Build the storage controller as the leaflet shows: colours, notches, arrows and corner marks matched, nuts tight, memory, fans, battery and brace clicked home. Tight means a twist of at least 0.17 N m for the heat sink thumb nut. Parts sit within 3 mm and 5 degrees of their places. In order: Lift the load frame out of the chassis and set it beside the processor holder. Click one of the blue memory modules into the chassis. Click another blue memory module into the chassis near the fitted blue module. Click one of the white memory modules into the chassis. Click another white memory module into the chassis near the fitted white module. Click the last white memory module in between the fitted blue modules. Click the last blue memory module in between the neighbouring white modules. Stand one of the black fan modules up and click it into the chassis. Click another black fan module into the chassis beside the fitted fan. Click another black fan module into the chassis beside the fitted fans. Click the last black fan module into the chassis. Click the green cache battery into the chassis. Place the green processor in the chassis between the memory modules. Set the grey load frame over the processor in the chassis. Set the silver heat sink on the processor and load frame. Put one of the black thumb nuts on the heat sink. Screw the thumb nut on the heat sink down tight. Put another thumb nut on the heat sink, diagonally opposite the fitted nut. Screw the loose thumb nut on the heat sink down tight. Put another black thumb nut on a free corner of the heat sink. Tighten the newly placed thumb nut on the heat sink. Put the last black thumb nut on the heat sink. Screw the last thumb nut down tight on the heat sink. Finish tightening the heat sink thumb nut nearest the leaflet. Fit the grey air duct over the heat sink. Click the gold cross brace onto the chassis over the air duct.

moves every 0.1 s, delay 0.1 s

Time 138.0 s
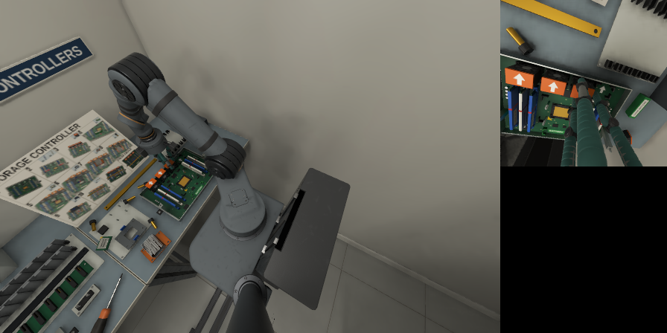C560 R401677358499600500449500586036e436559342

R501498500
hold
R501497500
hold
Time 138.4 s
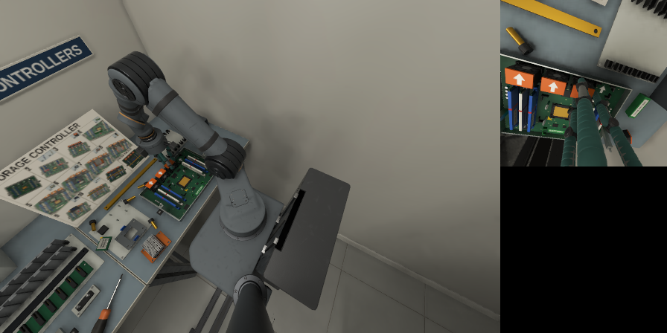C560 R402676358500600500449500586036e437558341

hold
R501498500500500499510
R501498500500500499508
hold
hold
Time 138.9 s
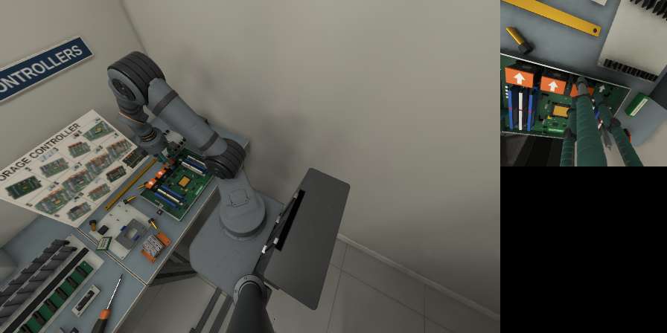C560 R402676358500600500449500586044e437558341

R499500500500500499500
R500500500
hold
hold
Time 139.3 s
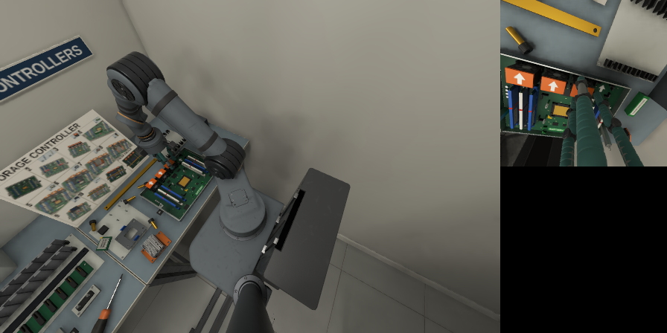C560 R402676358501600500449501586044e437558341

hold
R500493500
R500485500500500500523
R505474502499499500500
R513468506499497500500
